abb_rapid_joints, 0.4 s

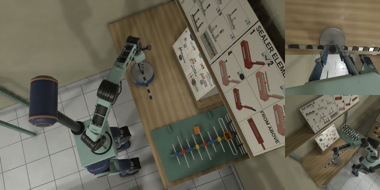R joints -29 35 23 83 -15 66 -140, 426 390 195, 1 0 -100, 26 -97 1, 38. Torso joints 387. Base. Camera 370 -372 1782, 0 33 -94, 94 -32 -11
MoveAbsJ [-29.2,34.8,23.4,82.5,-15.0,65.5,-140.0], vmax, fine, tool0;
g_MoveTo 38.2;
Set_torso [386.7];
Set_base [0.0,0.0,0.0];

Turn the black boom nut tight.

g_MoveTo 0.3;
Set_base [0.1,-0.1,0.0];
